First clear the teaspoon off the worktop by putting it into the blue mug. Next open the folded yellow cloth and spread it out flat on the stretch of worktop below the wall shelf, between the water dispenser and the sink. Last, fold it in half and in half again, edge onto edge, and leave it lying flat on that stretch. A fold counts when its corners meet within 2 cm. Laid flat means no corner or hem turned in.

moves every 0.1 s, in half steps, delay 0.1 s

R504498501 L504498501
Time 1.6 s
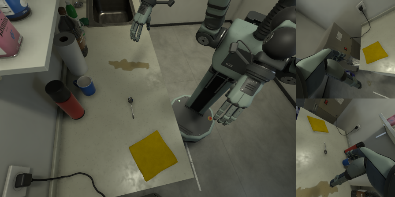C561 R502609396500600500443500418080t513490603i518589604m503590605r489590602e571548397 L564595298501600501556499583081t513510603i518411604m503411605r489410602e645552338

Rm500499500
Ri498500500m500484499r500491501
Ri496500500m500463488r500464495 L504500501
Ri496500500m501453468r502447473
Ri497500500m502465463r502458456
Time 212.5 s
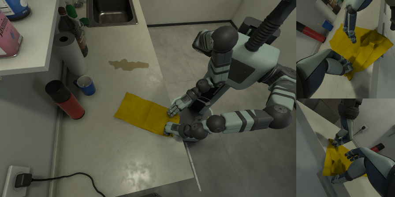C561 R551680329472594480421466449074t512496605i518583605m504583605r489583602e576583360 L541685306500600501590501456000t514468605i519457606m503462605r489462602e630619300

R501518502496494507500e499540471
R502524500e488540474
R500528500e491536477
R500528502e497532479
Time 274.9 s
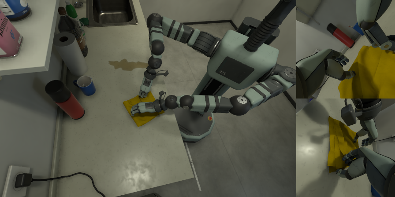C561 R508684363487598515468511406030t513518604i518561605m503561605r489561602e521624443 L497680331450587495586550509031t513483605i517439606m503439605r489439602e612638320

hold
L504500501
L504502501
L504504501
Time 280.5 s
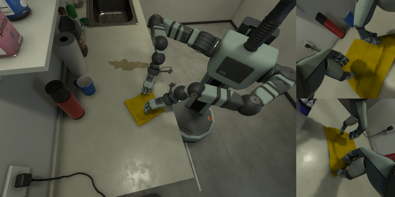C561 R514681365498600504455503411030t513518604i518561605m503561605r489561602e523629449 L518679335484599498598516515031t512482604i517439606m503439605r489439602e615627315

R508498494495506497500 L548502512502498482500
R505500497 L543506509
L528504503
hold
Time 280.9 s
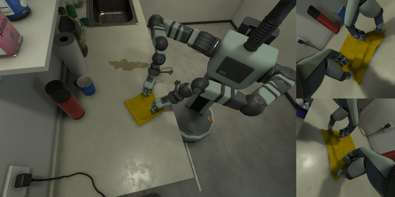C561 R515681363500600501452501412030t513518604i518561605m503561605r489561602e523629449 L527680337495600499599505516031t512482604i517439606m503439605r489439602e616625314

hold
L503498503
hold
R504498501
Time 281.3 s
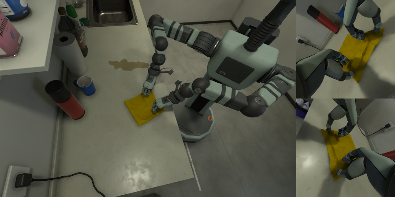C561 R515681363500600501452501412030t513518604i518561605m503561605r489561602e524629449 L528680337495600499599505516031t512482604i517439606m503439605r489439602e616625313

hold
L502500499
R506498501
hold
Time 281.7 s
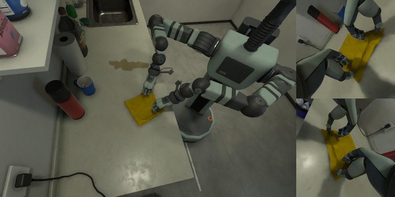C561 R515681363500600501452501412030t513518604i518561605m503561605r489561602e524629449 L528680337495600499599505516031t512482604i517439606m503439605r489439602e616625313

hold
hold
R507498506503490505500 L507500504499498504500
R511500513508478510500 L511502505498494508500
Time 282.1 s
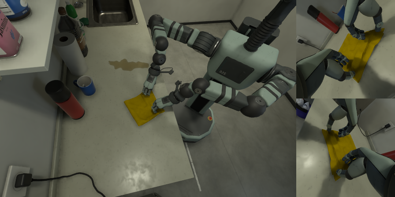C561 R516681363499600501453501412030t513518604i518561605m503561605r489561602e524630450 L528680337495600499598505517031t512482604i517439606m503439605r489439602e616625313

R513500516509472513500 L515502508499494510500
R513498516509472515500 L515500508499494510500
R513498516509472515500 L515500508498494510500
R513500516509472515500 L515500508498494510500
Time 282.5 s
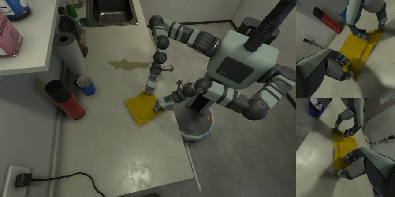C561 R517681367489599506471503404030t513518604i518561605m503561605r489561602e524631451 L530680338488599497597512521031t512482604i517439606m503439605r489439602e618627310

R511500515511474513500 L515502508498494510500
R511500515511474513500 L513502507499494510500
R511502513509474513500 L513504507499494510500
R512504511507478512500 L511506505498494508500
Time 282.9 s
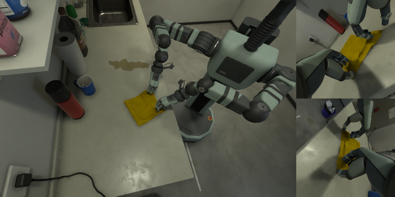C561 R519681369479597510488507401030t513518604i518561605m503561605r489561602e525632452 L532681340482598495595519524031t512482604i517439606m503439605r489439602e620628308

R508510508504486507500 L507510504499496506500
R505516505 L505514503
R503512503 L504510501
hold
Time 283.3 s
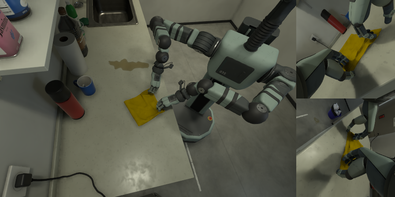C561 R520684371473596511499511401030t513518604i518561605m503561605r489561602e526634453 L533684340478597494593523527031t512482604i517439606m503439605r489439602e620630308

hold
hold
hold
L502500500e498512500
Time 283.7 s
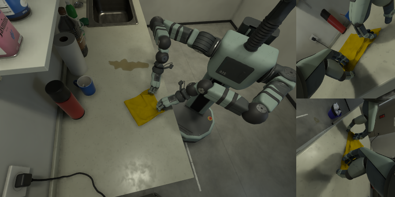C561 R520684371473596511498511401030t513518604i518561605m503561605r489561602e526635454 L533684340478597494593523527031t512482604i517439606m503439605r489439602e620630307

L502502500e496510499
hold
L504502501
L504502501
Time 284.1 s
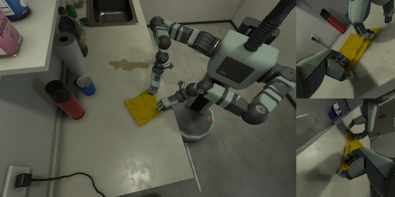C561 R520684371473596511498511401030t513518604i518561605m503561605r489561602e526634454 L533684340478597494593523527031t512482604i517439606m503439605r489439602e620631307

L504502501
L502498500
hold
L502498500
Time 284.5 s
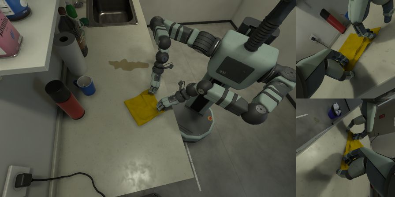C561 R520684371473596511498511401030t513518604i518561605m503561605r489561602e526634454 L533685340478597494594523527030t512482604i517439606m503439605r489439602e620631307

hold
hold
hold
hold
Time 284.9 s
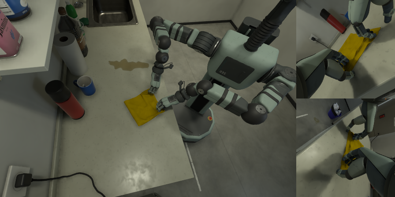C561 R520684371473596511498511401030t513518604i518561605m503561605r489561602e526634454 L533685340478597494594523527030t512482604i517439606m503439605r489439602e620631307

L504500501
hold
hold
L502500500
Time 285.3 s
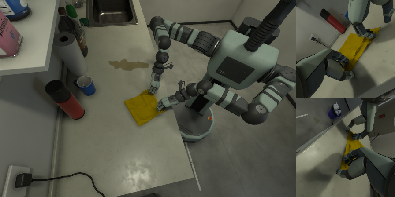C561 R520684371473596511498511401030t513518604i518561605m503561605r489561602e526634454 L533685340478597494593523527030t513482604i517439606m503439605r489439602e620631307

hold
hold
L502498500t500501501
L502494500
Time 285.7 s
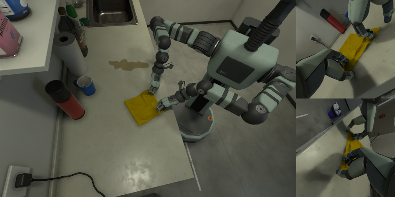C561 R520684371473596511498511401030t513518604i518561605m503561605r489561602e526634454 L533685340478597494594523527030t513482604i517439606m503439605r489439602e620631307

L500494498
L499496498
L497498497
L497498497
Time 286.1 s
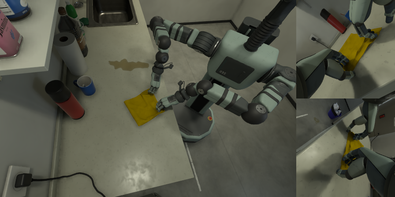C561 R520684371473596511498511401030t513518604i518561605m503561605r489561602e526634454 L532684340478597494594523527031t512483605i517439606m503439605r489439602e620631307

L497498497
L497498497
L497498497
L497498497
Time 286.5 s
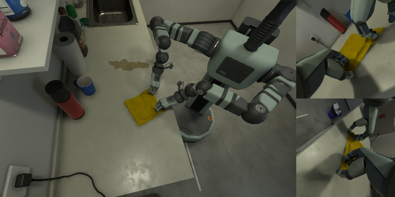C561 R520684371473596511498511401030t513518604i518561605m503561605r489561602e526634454 L531684339478597494594523527031t512483605i517439606m503439605r489439602e620631308

hold
hold
hold
hold
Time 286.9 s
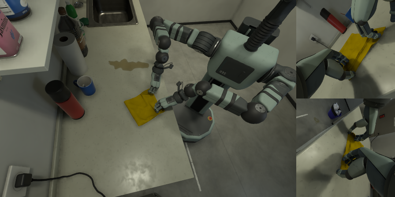C561 R520684371473596511498511401030t513518604i518561605m503561605r489561602e526634454 L530684339478597494594523527031t512483605i517439606m503439605r489439602e620631308

L504496501
hold
hold
hold
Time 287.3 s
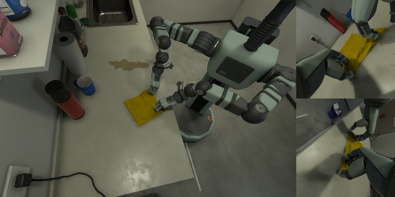C561 R520684371473596511498511401030t513518604i518561605m503561605r489561602e526634454 L530684339478597494594523527031t512483605i517439606m503439605r489439602e620631308

L500498498
L497498497
L497498497
L499498498
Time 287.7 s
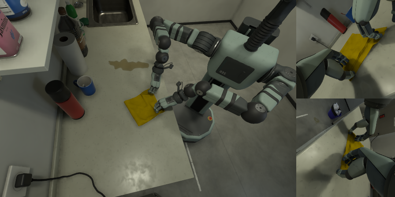C561 R520684371473596511498511401030t513518604i518561605m503561605r489561602e526634454 L530684338478597494593523527031t512483605i517439606m503439605r489439602e620630308

L500498498
hold
hold
hold
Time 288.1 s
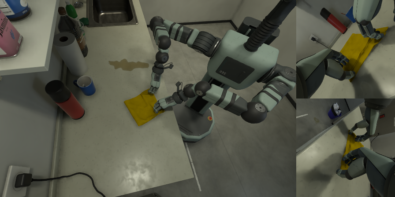C561 R520684371473596511498511401030t513518604i518561605m503561605r489561602e526634454 L529684338478597494594523527031t512483605i517439606m503439605r489439602e619630308

L506498501
L509498504
L511498505
L509498504
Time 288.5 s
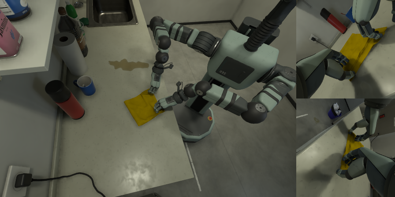C561 R520684371473596511498511401030t513518604i518561605m503561605r489561602e526634454 L530684338478597494594523527031t512483605i517439606m503439605r489439602e620630308

L507500504
hold
L500500500
L499498498
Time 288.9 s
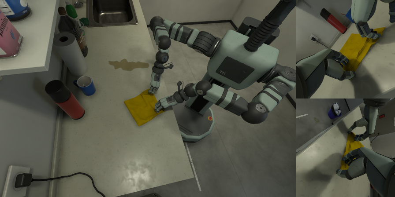C561 R520684371473596511498511401030t513518604i518561605m503561605r489561602e526634454 L531684339478597494593523527031t512483605i517439606m503439605r489439602e620630308

L499498498
L497498497
L497500497
L497500497
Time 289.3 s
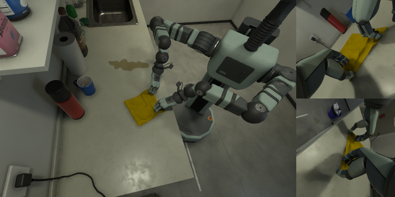C561 R520684371473596511498511401030t513518604i518561605m503561605r489561602e526634454 L530684338478597494594523527031t512483605i517439606m503439605r489439602e620630308

hold
hold
hold
R502502500
R502504500
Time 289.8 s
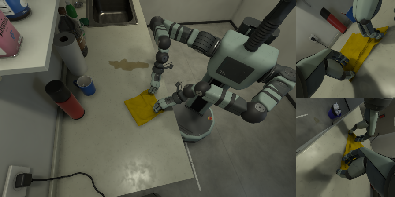C561 R520684371473596511498511401030t513518604i518561605m503561605r489561602e526634454 L529684338478597494594523527031t512483605i517439606m503439605r489439602e619630308

hold
hold
R504498501
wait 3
R502500500
hold
R501502502
R499502504
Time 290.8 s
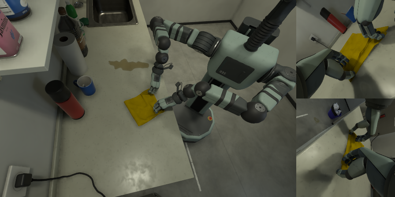C561 R520685371473596511498510401030t513518604i517561605m503561605r489561602e526635454 L529684338478597494594523527031t512483605i517439606m503439605r489439602e619630308

R498500508
R498500510 L502500500
R498500510
R498500510 Lt500499499
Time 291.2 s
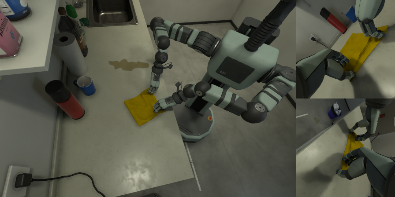C561 R519685372473596510498510401030t513518604i517561605m503561605r489561602e527636455 L529684338478597494593523527031t512483605i517439606m503439605r489439602e619630308

R498500510
R499500506
hold
Ri501499500
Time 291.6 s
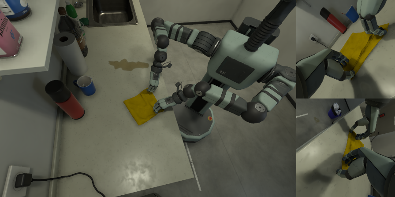C561 R518685374473596510499510401030t513518604i517561605m503561605r489561602e528638456 L529684338478597494594523527030t513482604i517439606m503439605r489439602e619630308

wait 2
L504500501
L502502500
L502504500
L502504500
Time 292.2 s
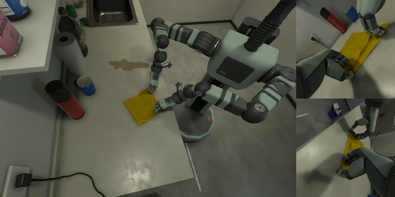C561 R518685374473596510498510401030t513518604i518561605m503561605r489561602e528638456 L529684338478597494593523527030t513481604i517439606m503439605r489439602e619631308

Ri500499500 Lt500501501
Ri499499501
R499502504 L502502500
R496500507
R496500509 L502502500t500502500
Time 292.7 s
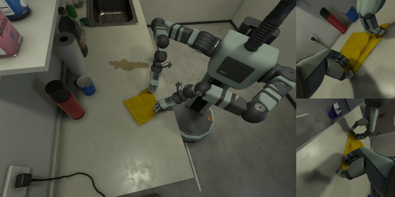C561 R518685374473596510499510401030t513518604i517561606m503561605r489561602e528638456 L529684338478597494594523527029t513481605i517439606m503439605r489439602e619631309

R496500509 Lt500503500
R495500511i500498499
R496500509
R499498506 Lt500503501
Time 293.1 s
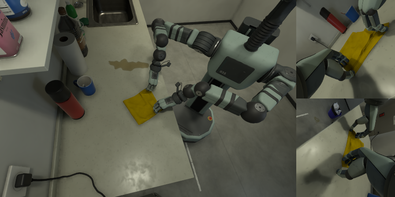C561 R517685376473596510499510401029t513518604i517560606m503561605r489561602e529640458 L529685338478597494594523527029t513481604i517439606m503439605r489439602e619631309

R501498502
hold
Ri501500500 Lt500504500
Ri501501500
R502500500
Ri500501500 L504500499
L504496499
L502492500
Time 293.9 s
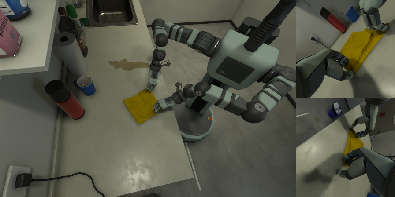C561 R516685376473596510499510401029t513518604i518560605m503561605r489561602e529641458 L529684338478597494593523527030t513482604i517439606m503439605r489439602e619631308

L501490504
L500490508t500499500
L499494514t500498500
Ri500502500 L496500516
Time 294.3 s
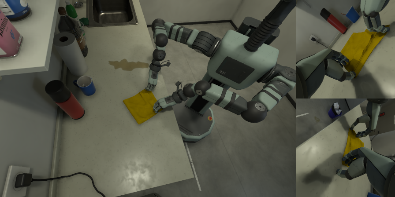C561 R516685376473596511499511401029t513518604i518560605m503561605r489561602e529641458 L529683338478597494594523527033t513485605i517439606m503439605r489439602e619630309

L498504510t500498500
L501506504
hold
Ri500501501
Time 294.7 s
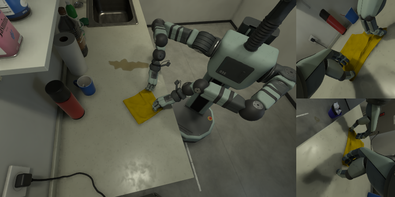C561 R516685377473596510498510401030t513518604i518561605m503561605r489561602e529641458 L528684341478597494593523527031t513482605i517439606m503439605r489439602e618630311

hold
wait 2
R502502500 L502500500
L502502500
Ri500502500 L502502500
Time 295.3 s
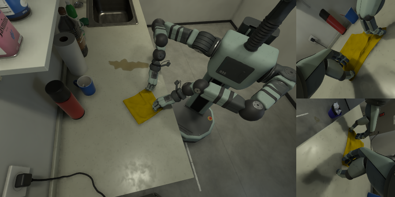C561 R516685376473596510499510401029t513518604i518560606m503561605r489561602e529641458 L528684341478597494593523527030t513482605i517439606m503439605r489439602e618630311

L503502497
R502500500 L503504495
L506502491
R502502500 L506502491
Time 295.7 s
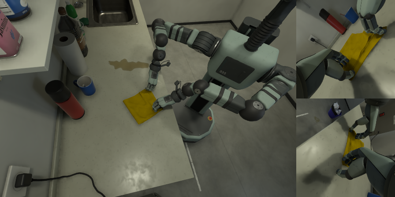C561 R516685376473596510499510401030t513518604i517561605m503561605r489561602e529641458 L528684340478597494593523527029t513481604i517439606m503439605r489439602e618630310

L507502489t499502500
L507502489
L507502489t497503500
L507502489
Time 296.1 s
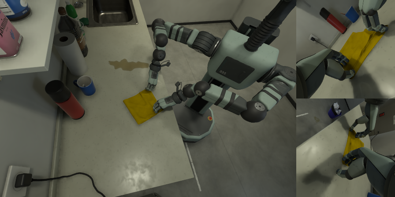C561 R516685376473596510499510401030t513518604i517561605m503561605r489561602e529641458 L529684338478597494593523527028t515480604i517439606m503439605r489439602e619630309

L507502489t496504501
L507502489
L506502491t495505501
Ri500499500
